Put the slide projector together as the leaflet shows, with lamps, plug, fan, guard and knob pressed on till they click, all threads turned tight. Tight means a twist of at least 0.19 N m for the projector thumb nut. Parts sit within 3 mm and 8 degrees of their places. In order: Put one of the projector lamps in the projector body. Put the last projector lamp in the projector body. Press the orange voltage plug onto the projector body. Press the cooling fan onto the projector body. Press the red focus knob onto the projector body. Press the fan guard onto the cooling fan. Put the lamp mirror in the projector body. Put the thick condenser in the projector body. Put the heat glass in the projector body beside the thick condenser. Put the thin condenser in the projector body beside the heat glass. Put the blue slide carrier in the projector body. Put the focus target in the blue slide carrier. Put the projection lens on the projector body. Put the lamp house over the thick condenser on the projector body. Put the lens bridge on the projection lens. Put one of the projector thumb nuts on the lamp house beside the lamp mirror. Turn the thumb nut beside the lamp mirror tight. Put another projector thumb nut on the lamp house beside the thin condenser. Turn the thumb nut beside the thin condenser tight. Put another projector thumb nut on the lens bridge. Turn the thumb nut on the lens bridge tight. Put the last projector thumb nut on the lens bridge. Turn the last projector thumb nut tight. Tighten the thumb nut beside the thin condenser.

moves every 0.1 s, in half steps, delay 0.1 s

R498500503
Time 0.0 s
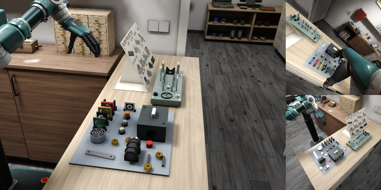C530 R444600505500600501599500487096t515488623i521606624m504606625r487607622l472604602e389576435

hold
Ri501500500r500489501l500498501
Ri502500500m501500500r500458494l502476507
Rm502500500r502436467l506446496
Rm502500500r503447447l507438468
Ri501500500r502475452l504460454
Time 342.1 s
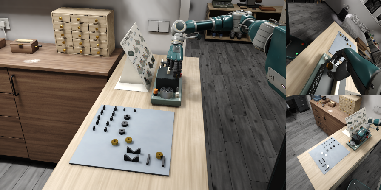C530 R548644552499600499486499401033t515523625i524570625m506571625r490540566l479539559e628585584

R502498497
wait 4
R504498498
hold
R504500498
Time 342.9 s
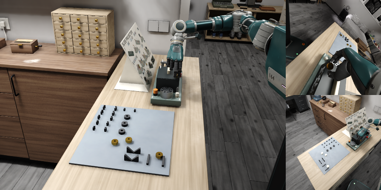C530 R549644552499600499486499401033t515523625i524570625m506571625r490540566l479539559e628586584

hold
hold
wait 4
R507498500
R513498503t500503500i500497500m500497500e511510499
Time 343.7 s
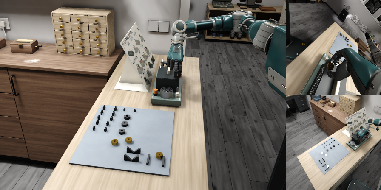C530 R549644552499600499486499401033t515523625i524570625m506571625r490540566l479539559e629586584

R512498501t500505500i500495500m500495500
Rt500505500i500495500m500495500
Rt500505500i500494500m500499500
Rt500505500i500494500m500501500
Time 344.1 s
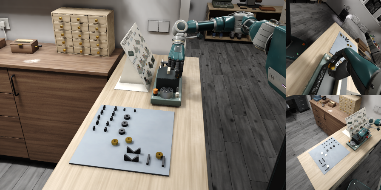C530 R550644553499600499486499401023t515528625i524565626m506568626r490540566l479539559e630587584

Rt500505500i500494500
Rt500504500i500499500
Rt500501499i499497499m500498499
Rt501511496i498492497m500493498r500500498l500500499
Rt502522492i497486495m500488496r500500497l500500497
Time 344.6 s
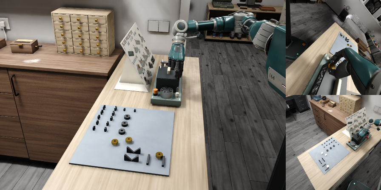C530 R550644553500600499486499401019t515532624i524563626m506568625r490540566l479539559e630587584

Rt503528488i497482493m499485494
Rt502524490i498484494m499488495r500500497
Rt502518492i499490496r500500497l501501498
Rt502519492i498490496l501501498
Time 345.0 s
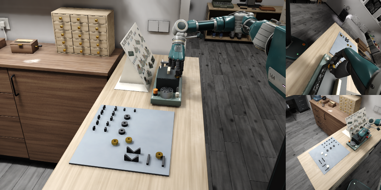C530 R550643553500600499486499401008t516538622i524557624m506565624r490540561l479540555e630587584

Rt502520491i497490496r500500497l501501498
Rt502521490i497489496m500489495r500500497l500500498
R495508496
R490514493m500488495r500501497l500500498
R490520493
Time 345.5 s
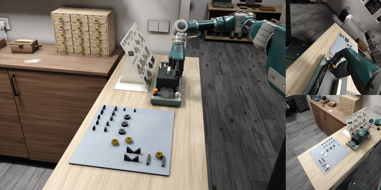C530 R551643552500600499486499401008t515538622i523557624m506565624r490540559l479540553e629586584

R491524496503502500500
R491524496501514498500r499501499l500501499
R491524498500528500500
R491524498499542502500
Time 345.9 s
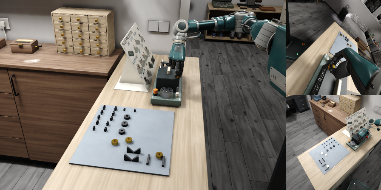C530 R551643552500600500479500402008t514537622i523555624m506564624r490541557l479541552e631587584

R490524500500554500500m500490496r500501499l500501499
R488524499498560499500e549518492
R487524500498562499500
R486524502499564502500
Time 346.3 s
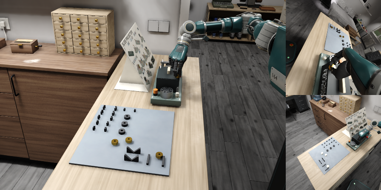C530 R551644551500600500444500417006t507537621i523552623m507564623r490542556l478542551e641589583

R486522505499566502500t510520493i499496498m499490498r500501500
R485522506500568500500t511514496i499500500m498493499
R487522507498568499500t512509499i500504502m498496501r500500501l501499501e534498491
R490522510498564499500t513506500i501506502m498498501r500499502l501499502e529504492
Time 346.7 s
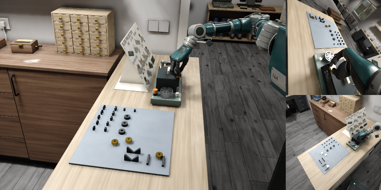C530 R550644550499600501413500451003t502537621i522548621m507563622r490543556l478542551e648588581

R491522511497558500500t514500502i501510503m499501502r500499503l501499503
R491522511498538499500r500499504l500499503
hold
hold
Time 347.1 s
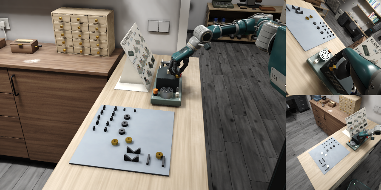C530 R550644550499600501402499481002t500539620i522546620m506565623r490541560l479540554e650588581

R493520512r500500502l501500502
R493518512t514499503
R493510512t513496503i502514505m500501502r500500502l500500502
R495500514t512489504i502520505m500504502r500500502l500500502
R493500512t513484504i502522505m500506502
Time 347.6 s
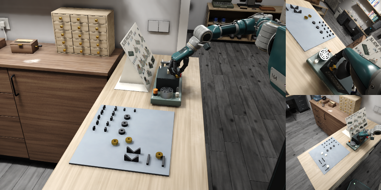C530 R550643550500600500402500481005t506538621i522549621m506567624r490541563l479540557e651588581

R491502511t510483504i502524505r500500502l500500502
Rt505488502i501521504m500503501
Rt502496500i501515502r500500502
Ri500502500r500499501l500499501
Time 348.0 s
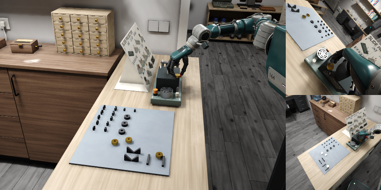C530 R549644552500600500402500482037t515521625i524575626m506572625r490541565l478540559e651588581

Rt500501500i500496500
hold
R501500498
R501488498t500499500i500500499m500501500
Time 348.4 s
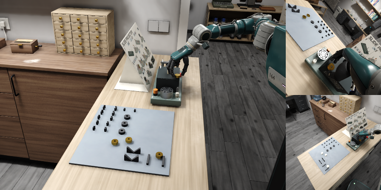C530 R549644552500600500402500482035t515522624i524572626m506572625r490540566l478539559e651588580

R500468497
R492452484500498500500i500501500
R475444463500494500500
R458458440500488500500e434492517
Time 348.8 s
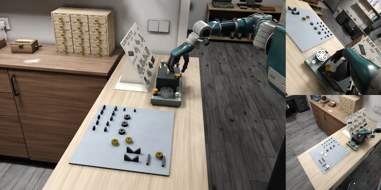C530 R548636550499600500402499481036t515521624i524572625m506573626r490540566l478539559e648587582

R444488422500484500500e407490517
R436510413500484500500
R434518409500484500500
R438520407500482500500
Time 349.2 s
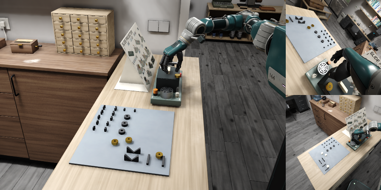C530 R535634534500600500404500471036t515521624i524573626m506573626r490540566l478539559e625583585

R443520406500482500500
R450520404500482500500
R455522400500482503500
R461522400500482503500
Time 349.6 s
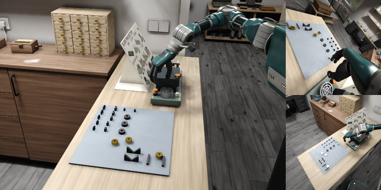C530 R523639514501600500409500458036t515521624i524573626m506573626r490540566l478539559e600579580

R466522396499480502500e400488456
R475524395500480500500
R481522393502482501500
R493524391499482502500
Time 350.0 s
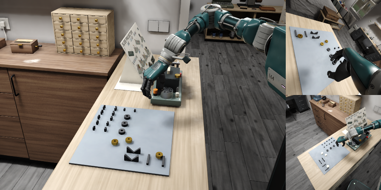C530 R516644492500600500416501445036t515521624i524573626m506573626r490540566l478539559e579577570

R501526390499482502500
R507526392499482502500e429506438
R514526393500482500500
R519528393500484500500
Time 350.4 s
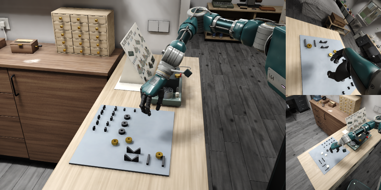C530 R516651466500600500426500433036t515521624i524573626m506573626r490540566l478539559e563579556

R520528392499484502500
R519526396499484502500e448522423
R519528403500484500500e456518429
R516534424500488500500e467524437
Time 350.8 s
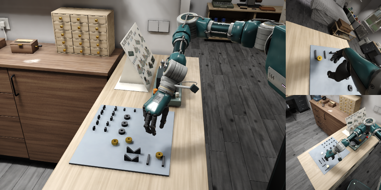C530 R519657444500600500434500425036t515521624i524573626m506573626r490540566l478539559e551584540

R510540450499492502500e482528461
R507538475
R503528490499498502500
R502516497
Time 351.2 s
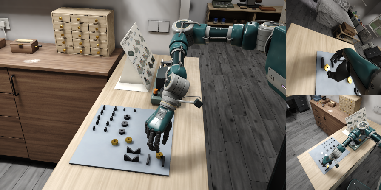C530 R520665437500600499437499422036t515521624i524573626m506573626r490540566l478539559e549589533

R503508500
R501502498
hold
hold
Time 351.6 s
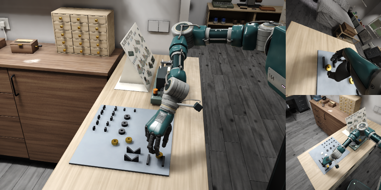C530 R520666437500600499437499422036t515521624i524573626m506573626r490540566l478539559e549590533

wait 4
R504516498
R507532498
R507534498
R504522498
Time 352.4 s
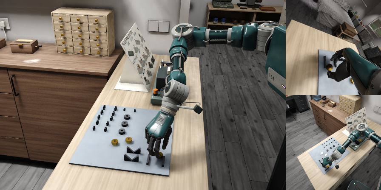C530 R521671437500600499437499422036t515521624i524573626m506573626r490540566l478539559e549593533

R501512498
R501504498
hold
Rt500503500i500496500m500497500
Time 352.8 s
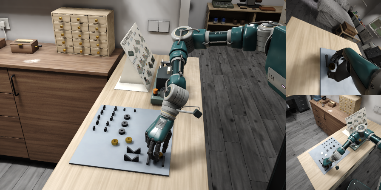C530 R521672437500600499437499422036t515521624i524572626m506572626r490540566l478539559e549595533

Rt500505500i500494500m500494500
Ri500494500
Rt500505500i500494500m500494500
Rt500504500i500494500m500494500
Rt500504500i500494500m500494500
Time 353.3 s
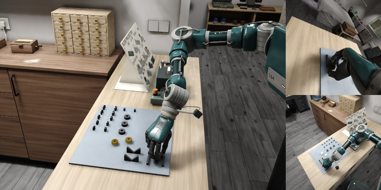C530 R521672437500600499437499422024t515527624i524565626m506566626r490540566l478539559e549595533

Rt499502500i500494500m500499500
Rt499500500i500493500m500500499
Rt500506499i499497499m500496498
Rt501511497i498496498m500493497r500500497l501501498
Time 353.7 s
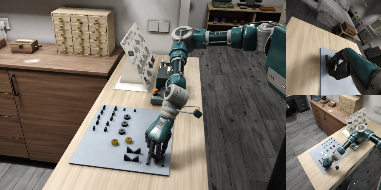C530 R521672437500600499437499422020t515527625i525560627m506564626r490540566l478539559e549595533

Rt502513497
Ri499496499m500493498l501501497
Rr500500497
Rl500500498
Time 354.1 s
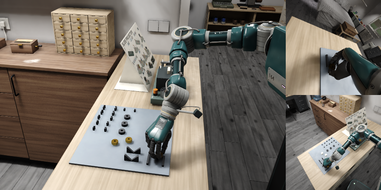C530 R521672437500600499437499422018t516529624i523560626m507563625r490540563l479540557e549595533

Rt500511497r500500497l500500498
hold
R504484498r500500497l500501498
R503466500
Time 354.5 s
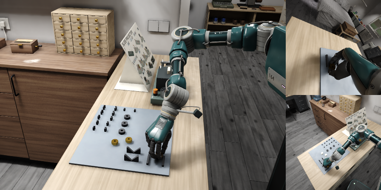C530 R521672437500600499437499422018t516529624i524559626m507563626r490540560l479540555e549594533

R502446507e500462513
R504434518500502500500r499501498l500501498e504452521
R505436549500506500500
R508450582501508498500
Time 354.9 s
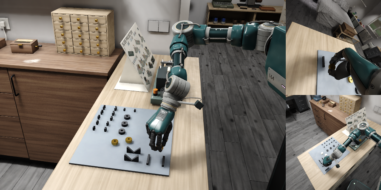C530 R521659442499600499436499423018t515529624i524559626m507563626r490541557l478542552e551585539

R511462601501510498500t501512497i499495498m499492497r500502499l500500499
R510468606500510500500t501513496m499491497e563474589
R510472606500512500500t501515496i499494498e570476583
R510474606500512500500i499494498
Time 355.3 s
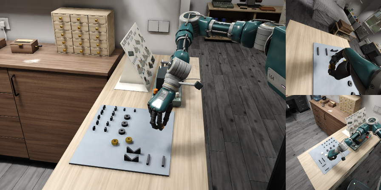C530 R523652465499600499430499429017t516529624i524559626m506563626r490543556l478542551e565580558

R510474606501510498500
R509476607501510498500t500511497i500496498m500493497
R509474607502510501500t500512497i499495498m500492497
R510474606502512501500t500511497i499496499
